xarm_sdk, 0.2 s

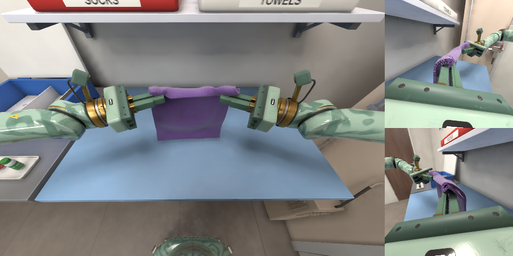R 485 -87 1021, 39 92 0, 91 -39 17, 4. L 482 87 1023, 39 -92 1, -91 -39 -17, 5. Base. Head 0 50. Camera 206 0 1230, 64 0 -77, 0 -100 0
right.set_servo_cartesian([484.7, -86.6, 1020.9, 88.3, -80.2, 158.6])
right.set_gripper_position(32)
left.set_servo_cartesian([482.3, 86.7, 1023.4, -85.9, -80.1, -161.1])
left.set_gripper_position(36)
base.move(0.0, 0.0, 0.0)
head.move(0.0, 50.0)

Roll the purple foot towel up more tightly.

right.set_servo_cartesian([484.0, -86.1, 1021.6, 89.4, -59.1, 158.6])
right.set_gripper_position(0)
left.set_servo_cartesian([481.4, 85.3, 1024.4, -88.4, -59.6, -159.6])
left.set_gripper_position(0)
base.move(0.1, 0.0, 0.0)
